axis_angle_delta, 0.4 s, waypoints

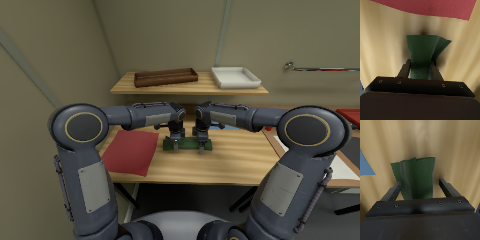R 454 -107 17, -1 0 -100, -100 3 1, 102. L 449 20 15, 0 0 -100, 100 -3 0, 46. Base. Head 0 42. Camera 56 0 549, 74 0 -67, 0 -100 0

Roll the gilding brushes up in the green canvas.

right position: -0.1 -0.1 0.1; rotation: -0.14 -0.96 0.24 0.2
left position: 0.0 0.0 -0.1; gripper: 4.4
head: 0.0 0.1
